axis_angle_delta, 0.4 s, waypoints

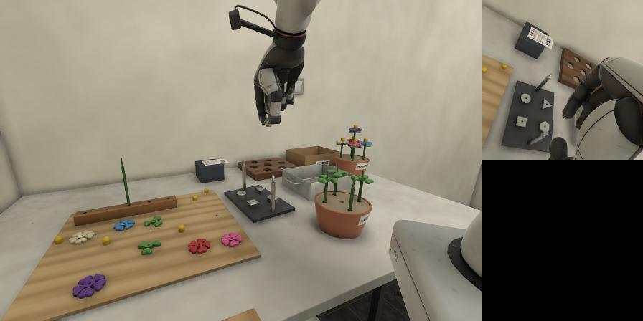R 448 -251 294, 0 0 -100, 51 -86 0, 17, tips 24 39 155, 24 94 156, 9 62 105, -14 57 94, -30 56 85. Base. Camera 290 298 365, 37 -89 -27, -92 -38 -1

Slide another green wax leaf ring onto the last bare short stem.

position: 8.3 3.4 -1.3; rotation: -0.01 0.00 -1.00 16.2; thumb: 0.0 0.0 0.0; index: 0.0 0.0 0.0; middle: 0.0 0.0 0.0; ring: 0.0 0.0 0.0; little: 0.0 0.0 0.0
base: 0.0 0.0 0.0
